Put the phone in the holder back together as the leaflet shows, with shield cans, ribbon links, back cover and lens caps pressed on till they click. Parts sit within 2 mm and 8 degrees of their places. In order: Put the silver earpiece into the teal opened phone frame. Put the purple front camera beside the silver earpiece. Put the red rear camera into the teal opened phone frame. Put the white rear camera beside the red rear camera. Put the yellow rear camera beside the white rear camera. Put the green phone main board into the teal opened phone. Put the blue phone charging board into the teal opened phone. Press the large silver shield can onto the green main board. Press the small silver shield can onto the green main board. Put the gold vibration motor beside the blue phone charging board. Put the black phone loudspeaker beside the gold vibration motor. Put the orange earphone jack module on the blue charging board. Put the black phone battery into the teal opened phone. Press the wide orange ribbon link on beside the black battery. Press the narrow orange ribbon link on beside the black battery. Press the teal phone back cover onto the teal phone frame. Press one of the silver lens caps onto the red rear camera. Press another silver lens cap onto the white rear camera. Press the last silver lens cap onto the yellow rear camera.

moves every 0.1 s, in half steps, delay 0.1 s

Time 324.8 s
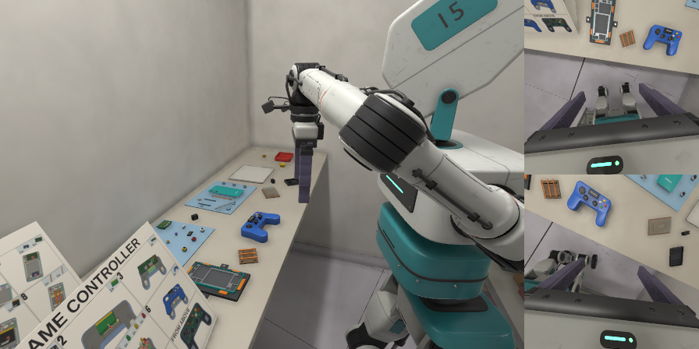C522 R540592506500600500505500600128e607540538 L523577412500600500505500600128e537522339

hold
R500494500 L500494500
R500480500e500480500 L500480500e500482500
R500464500e500464500 L500464500e500464500
R500458500e500458500 L500458500e500458500
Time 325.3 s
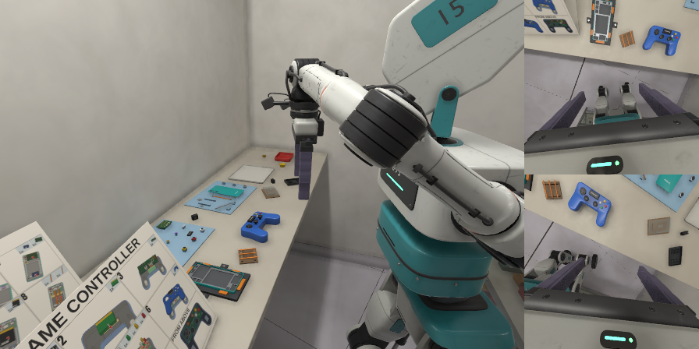C522 R540589506500600500505500600128e607538537 L523574412500600500505500600128e538521339

R500464500e499462502 L500464500e500462500
R500476500e499474502 L500476500e498472499
hold
hold
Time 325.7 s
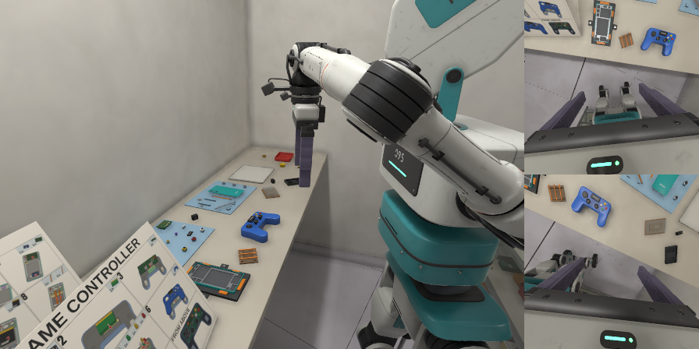C522 R540582506500600500505500600128e607530538 L523567412500600500505500600128e537513339

hold
hold
hold
B501500503
B502500508
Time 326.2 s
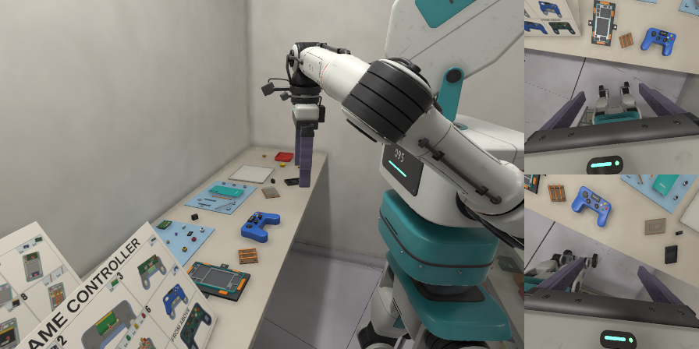C522 R540582506500600500505500600128e607530538 L523567412500600500504500600128e537513339

B503500514
B505500521
R498500499 B507500528
B508500534
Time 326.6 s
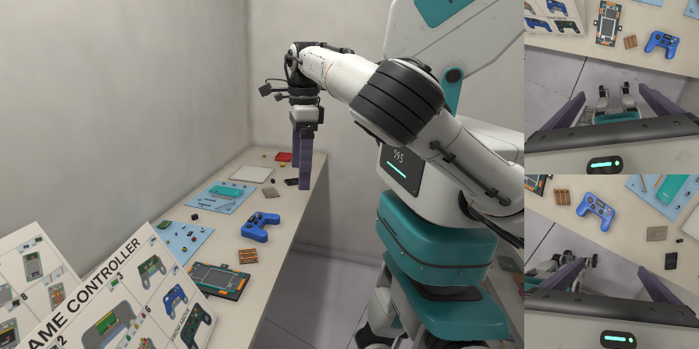C522 R533582502500600500499500600128e600530537 L521567407500600500499500600128e539513336

B509501540
L501500498 B511501545
B512500551
R498500499 B513500556
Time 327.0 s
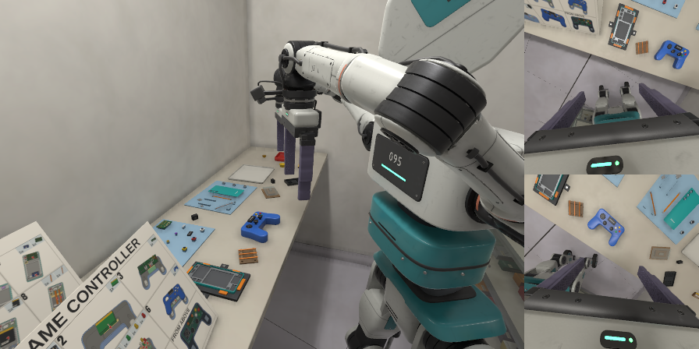C522 R517582490500600500486500599128e579530534 L517567394500600500486500599128e543513327

R498500499 B514501560
B516501564
B517501569
B517501573
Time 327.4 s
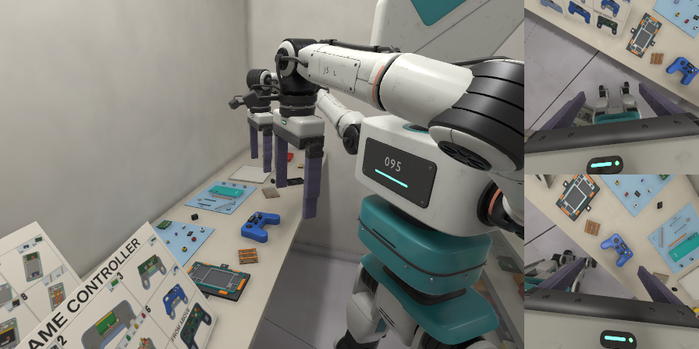C522 R495582468500600500467500595128e549529524 L514567375500600500467500595128e553513314

L501500498 B517501575
B518502577
R501500498 B519502579
B519501581
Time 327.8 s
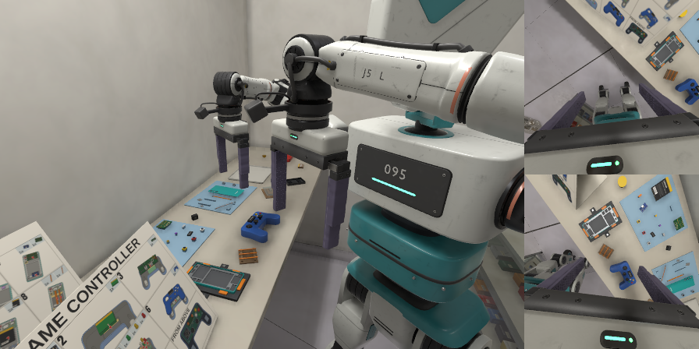C522 R475582437500600500446500584128e515529505 L516567351500600500446500584128e568513301

B519501582
B520502582
B520502582
B519501581
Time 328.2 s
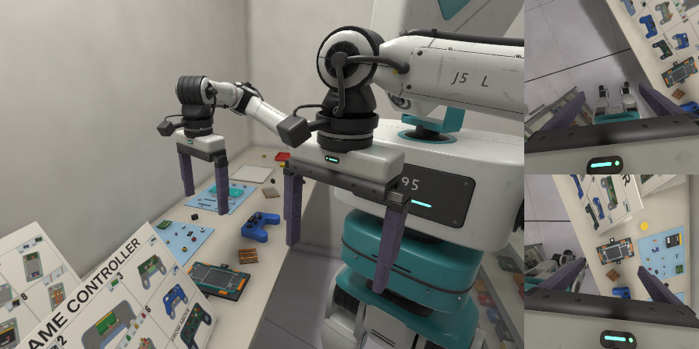C522 R463582399500600500426500568128e484529475 L524567327500600500426500568128e586513291

L500500500 B518501580
B518501578
B518501575
B518501573
